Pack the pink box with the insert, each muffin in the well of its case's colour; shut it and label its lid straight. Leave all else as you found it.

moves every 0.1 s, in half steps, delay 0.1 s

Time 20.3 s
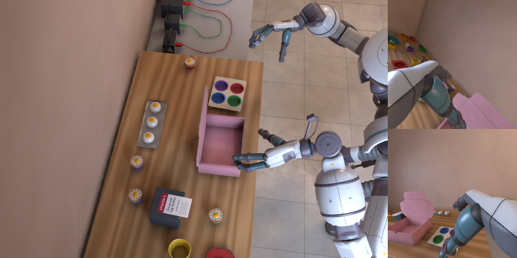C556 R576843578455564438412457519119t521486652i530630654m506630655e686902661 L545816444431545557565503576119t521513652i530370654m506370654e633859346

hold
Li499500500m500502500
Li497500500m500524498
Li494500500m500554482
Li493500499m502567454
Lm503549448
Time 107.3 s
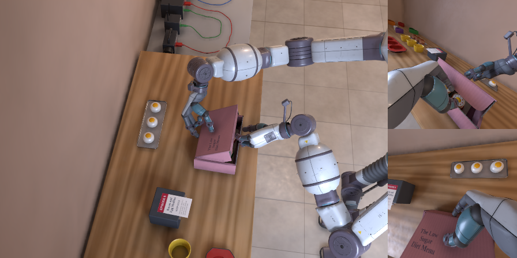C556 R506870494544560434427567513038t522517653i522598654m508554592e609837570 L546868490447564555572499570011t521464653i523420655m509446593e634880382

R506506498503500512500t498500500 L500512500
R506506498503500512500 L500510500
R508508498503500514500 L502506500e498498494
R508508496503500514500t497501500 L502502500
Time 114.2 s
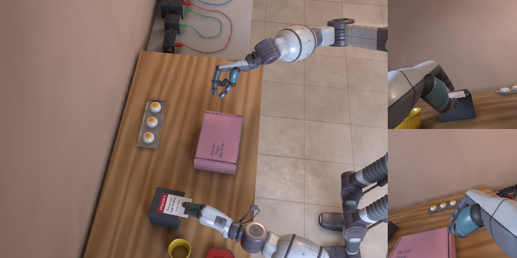C556 R522851529464571439414500551000t522545654i524572655m508554592e660848608 L494872413432553551564576506011t521464653i523419655m509446593e649862338

Rt500505499i501495500 L498502502
Rt500502499i500498500 L494506502
Rt500506498i500495498m500500499 L490508505
Rt500505499m501500496 L488510505500498500500
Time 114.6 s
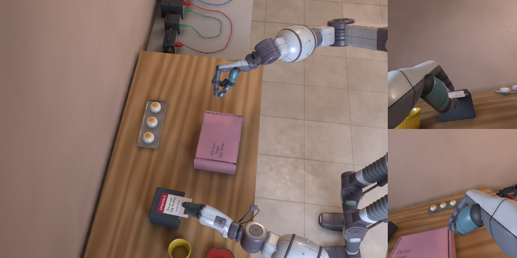C556 R522851529464571439414500551000t522550653i525568655m508554592e660848608 L493873414432553551564576506011t521464653i523419655m509446593e649863339

L490508503
Rm500500496
Rm500500497
Rm500500497
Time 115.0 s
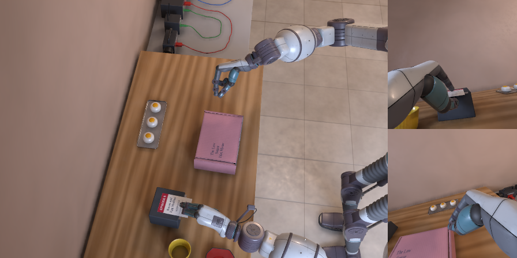C556 R522851529464571439414500551000t521551653i525567655m509554588e660848608 L491874414432553550564576507011t521464653i523419655m509446593e648864341

Rt500503498i501497499
Lt500498500i500503500
Rt500503499 Lt500495500i501506500
Li501506500
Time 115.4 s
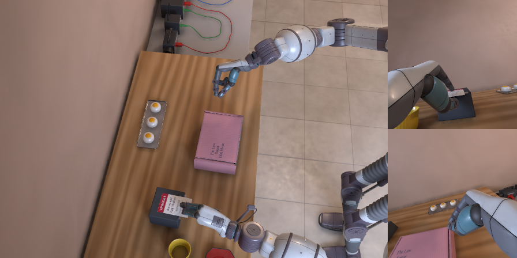C556 R522851529464571439414500551000t521551653i525567655m509554585e660848608 L491874414432553550564576507010t521464653i523421655m509446593e648864341

Rt500503499 Lt500495500i501506500
Lt500496500i500506500
Lt500496500i500506500
Lt500496500i501506500
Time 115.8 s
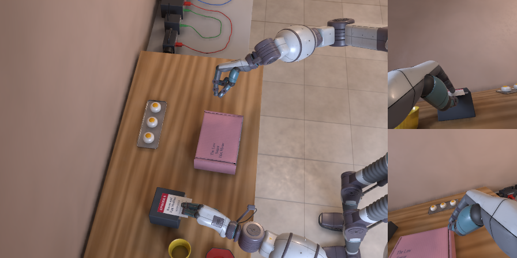C556 R522851529464571439414500551000t521551653i525568655m509554585e660848608 L491874414432553550564576507000t521458653i524428655m509446593e648864341

Lt500495500i501506500
Lt500495500i500502500
Rt500502499 Lt500497499i500505498
Lt501495498i501508497m500500496
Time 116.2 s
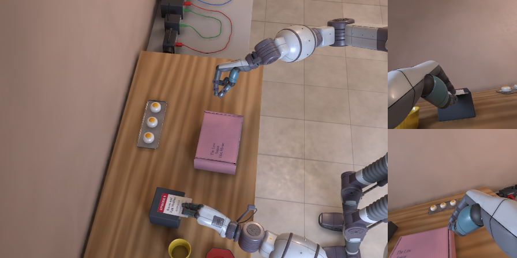C556 R522851529464571439414500551000t521551653i525567655m509554585e660848608 L492874414432553550564577507000t521455654i525431656m509446593e648864341

Lt501496498
L500500500t501494499i502509498m500500496
L502494500m500500496e497488490
L504486500m500500496e493476478
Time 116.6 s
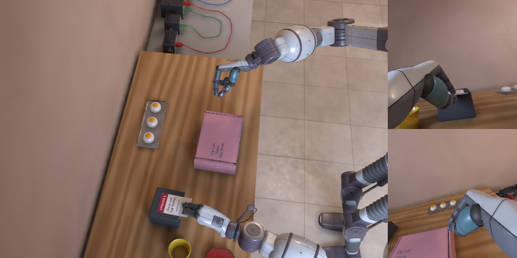C556 R522851529464571439414500551000t521550652i525567655m509554585e660848608 L491874414432553550564577507000t521453653i525432656m509445589e648864341

R500500500 L504474500i501508497m500500496e488460463
L508466498t501496498m500500496e483448451
L510452497e481436443
L508440498i500504499m500499497e477428443
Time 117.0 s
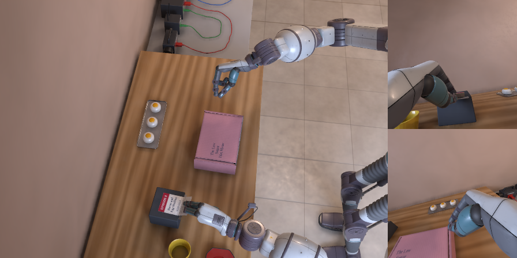C556 R522852529464571439414500551000t521550652i525567655m509554585e660848608 L492870414432553550564576507000t521452653i526436655m509445584e646858335

L506434498t501497499i500503499m500500499e475422445
L506428498t502496499e475420449
L508428504t502495499i501504499e478424455
L511434515e478436467
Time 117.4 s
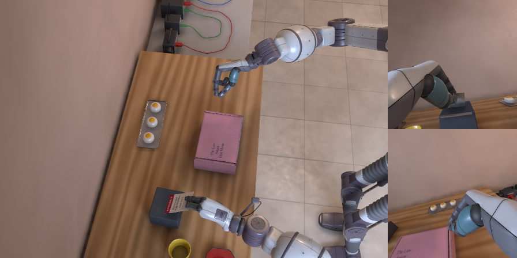C556 R522851529463571439414500551000t521550652i525567655m509554585e660847608 L494855414432553550564576507000t521452653i525436655m509445582e641840322

L521454547t502496499i500503499e475460487
L530476581e472486505
L538498606500500500500e469512524
L538502612e466526534
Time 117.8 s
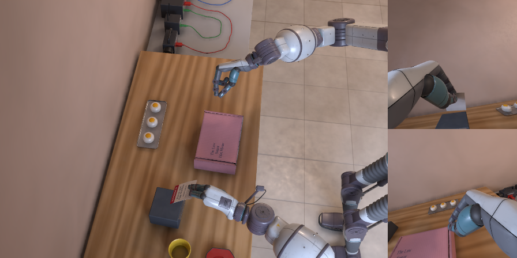C556 R523851529463571439414500551000t521550652i525567655m509554585e660847608 L498847422432553550564576507000t521452653i525436655m509445582e637834321

L540500614t502497499i500502499m500500501e466532542
L542500614m500500502e466536548
L542500614500500500500t502498500i500502500e467540554
L542502614500498500500m500500502e465544562
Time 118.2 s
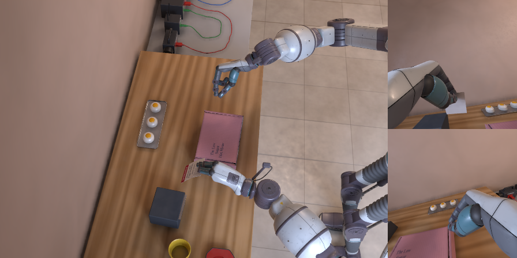C556 R522851529464571439414500551000t521550652i525567655m509554585e660848608 L505847445431553550564577507000t521452653i525435655m509445583e630840329

L540504614e467546566
L540502614e468548572
L540502614e470548578
L542502612500500500500e470548582
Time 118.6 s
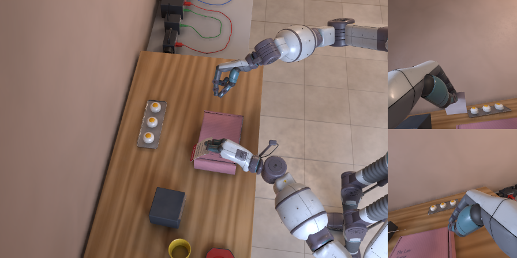C556 R522852529464571439414500551000t521550652i525567655m509554585e660848608 L514848470431553550564577508000t522453653i525435655m509445585e622852346

L540500608e474544583
L537504600e478542581
L528500577500498500500e483532565
L519500551e490520545
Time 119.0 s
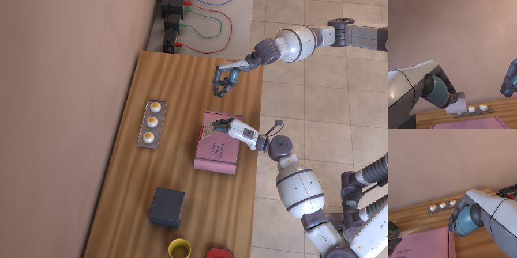C556 R522851529463571439414500551000t521550652i525567655m509554585e660848608 L522848491431553549564577508000t522453653i525435655m509445585e618860361

L507498524
hold
hold
L500502500500502500500
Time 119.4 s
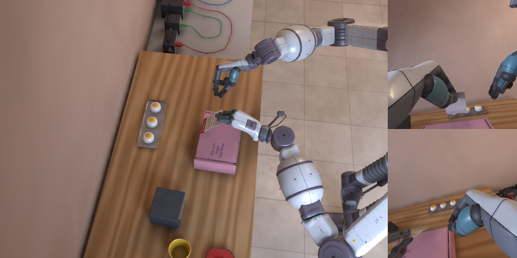C556 R522852529464571439414500551000t521550652i525567655m509554585e660847608 L524848496430553548564577509000t522453653i525435655m509445585e617861364

hold
hold
L502516500
L506532498
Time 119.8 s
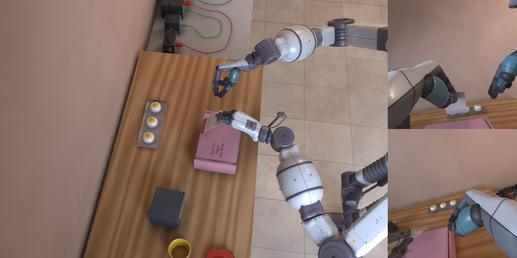C556 R522852529464571439414500551000t521550652i525567655m509554585e660847608 L524848496430553549564577508000t522453653i525435655m509445585e617861364

L522544495
L536542492e531518488
L542544492e533516486
L538546492e533516488
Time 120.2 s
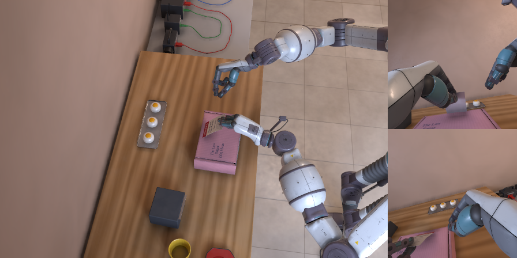C556 R522852529464571439414500551000t521550652i525567655m509554585e660848608 L528857495431553549564577508000t522453653i525435655m509445585e623865362

L530542492e532516492
L522540495e526514495
L514530497
L508518500
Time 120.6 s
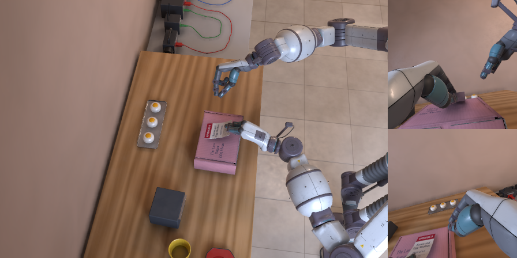C556 R523852529464571439414500551000t521550652i525567655m509554585e660848608 L534864494430553549564577508000t522453653i525435655m509445585e628867361

Rt500503500 L504508500
hold
hold
Rt500503499
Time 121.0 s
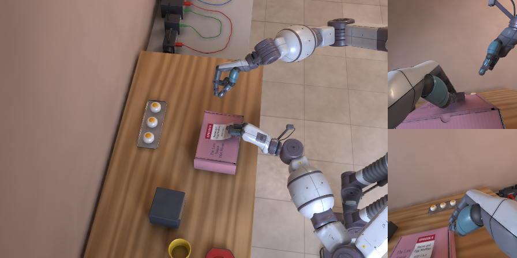C556 R522851529464571439414500551000t521550653i525567655m509554585e660847608 L535867494430553549564577508000t522453653i525435655m509445585e630868361

hold
R496504492 L500500500502500500500
R491510478500500502500 L500500500504498500500
R482520457502500504500
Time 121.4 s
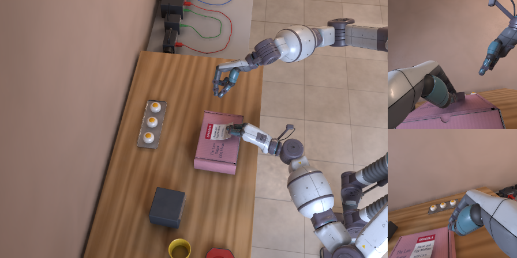C556 R522852528464571439414500551000t521551653i525567655m509554585e659849606 L535866494430552549564577509000t522453653i525435655m509445585e630869361

R473528435504502506500
R466532422504502508500e459544436
R464536416504500508500e460544434
R464534420504500508500e462540432
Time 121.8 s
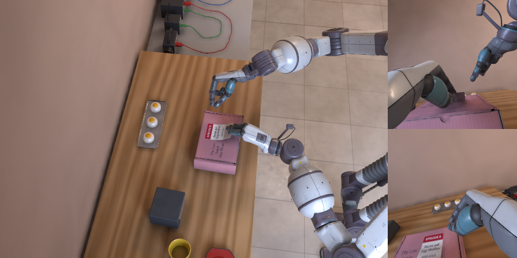C556 R517857517461571441414496552000t521551653i525567655m509554585e654855598 L535867494430552549564576510000t522453653i525435655m509445585e630869361

R466536422504502508500e466542430 L500500500
R473532437i500498500
R486532463t500502499
R495530488500500502500
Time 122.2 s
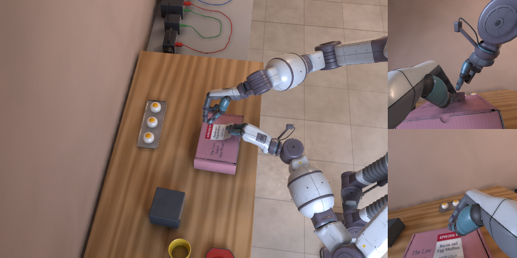C556 R511863502457570443415491552000t521551653i525568655m509554585e647862585 L535867493430552549564576510000t522453653i525435655m509445585e630869361

R502528500
R502524502
R500514500
R498508500t500503499
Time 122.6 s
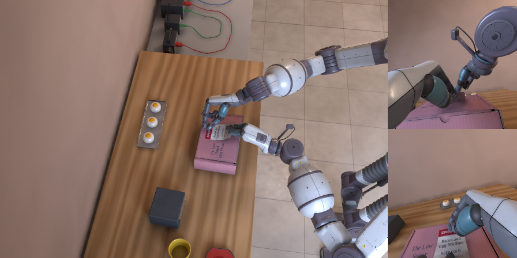C556 R510869500457570443415490552000t521550653i525567655m509554585e649865582 L535866494430552549564576510000t522453653i525435655m509445585e630869361

hold
R500504500t500504499i501496499 L500500500
Rt500505498i501495498m500501498
Rm500501497
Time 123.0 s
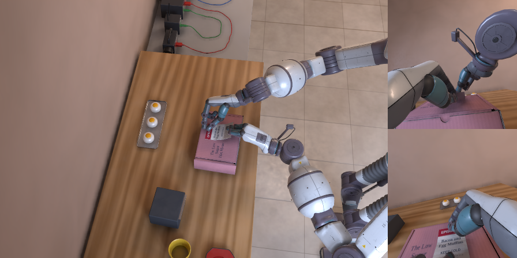C556 R510869500457570443415490552000t522551653i525567655m509554585e649865582 L535866493430552549564576510000t522453653i525435655m509445585e630869361

Li500502499
Rt499502499i500498499 Lt500499500i500501500
Ri500499500m500500501 Lt500501500i500499500
hold
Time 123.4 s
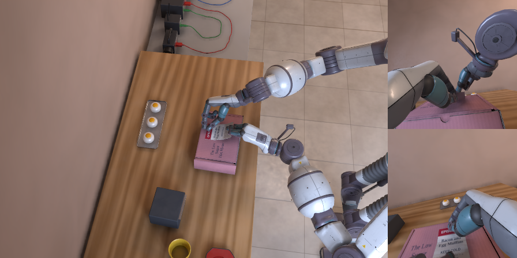C556 R510870500457570443415490552000t522551652i525567655m509555583e649865582 L535866493430552549564576510000t522453653i525435655m509445585e630869361

Rt500503499i501497499m500499502 Lt500502500i500499500
Rt500504499i501495498m500499500 Li500498500
Rm500500498 Lt500504500i499496500
Lt500508500i499491500m500500503
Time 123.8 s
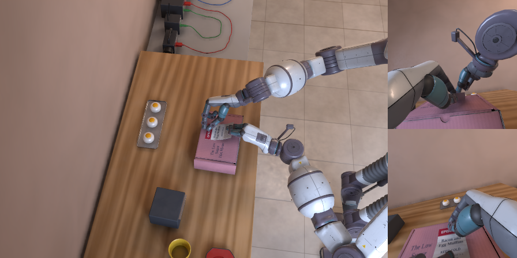C556 R510870500457570443415490552000t522551652i526567655m509554584e649865582 L535866493430552549564576510000t522454653i525434655m509445585e630869361

Rt499501500i500499500m500501499 Lt500509500m500500505
Rm500500501 Lt500508500m500500506
Rt499502499i500497499m500500502 Lm500501504
Rt500504498i501496498m500500501 Lm500500503
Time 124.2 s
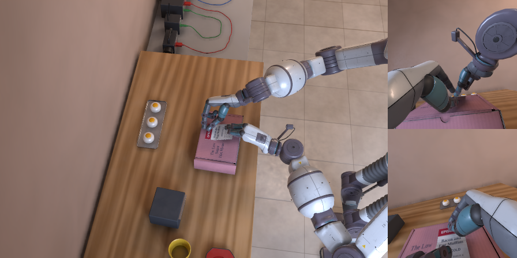C556 R510870500457570443415490552000t522551652i525568655m509555583e649865582 L534866493430552549564577510008t520464653i524425655m509445590e630869361

Ri501496499m500500499
R500506500m500500498 Lt502500500m500500502
R500508500t499501500i500499500m500500499 L504500500
Rt499502499i500497499m500500501 L506500500t502499500
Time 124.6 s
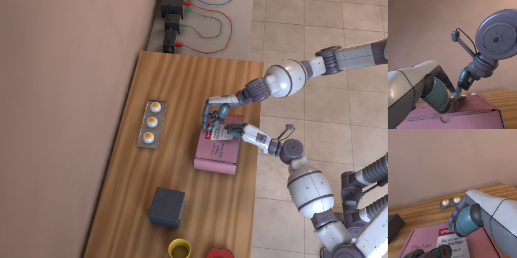C556 R510870500457570443415490552000t522551652i526567655m509555582e649865582 L534866493430552549564577510009t520465653i524425655m509446592e630869361

Rt499503499i500496499m500500501 L508500500t502498500
Rm500500499 L510498497
L512498497t502498500
Rt498503499 L516498497
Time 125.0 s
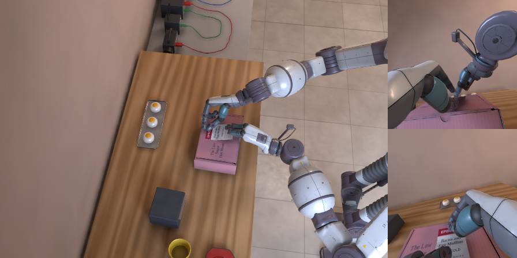C556 R510870500457570443415490552000t523551652i526567655m509555582e649865582 L535867493430552549564577510007t521463653i524425655m509446593e631869361

Ri500497499m500500499 L516498497
Rt498503499 L518500497
L520500495e505498490
Rt499502499 L522502495t501499500e507498490
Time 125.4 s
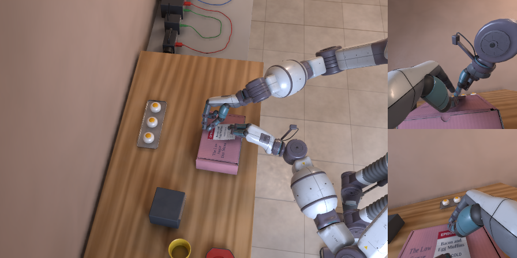C556 R510870500457570443415490552000t523551652i525567655m509555581e649865582 L538866493430552549564577510006t522462653i524425655m509446593e633870360

R498506500i501498499 L522500495
L524502497t500499500
L524500495
L520500495t499500500
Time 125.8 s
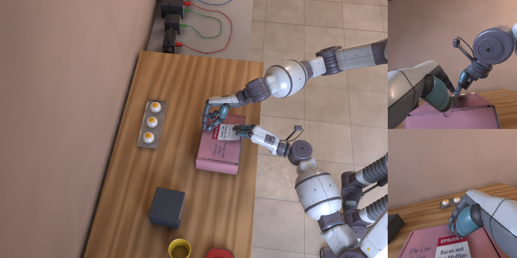C556 R510870500457570443415490552000t523551652i526567655m509555581e649865582 L544866492430552549564576510005t523461653i524425655m509446593e635870358

Rt498502499 L514502497
L508502500t499501500
Lt499501500
hold
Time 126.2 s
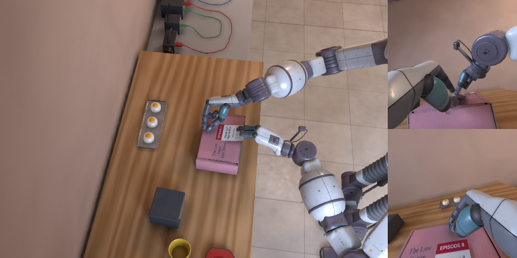C556 R510870500457570443415490552000t523551651i526567655m509555581e649865582 L546866491430552549564576510005t522461653i524425655m509446593e637870357

hold
hold
hold
L498502498
hold
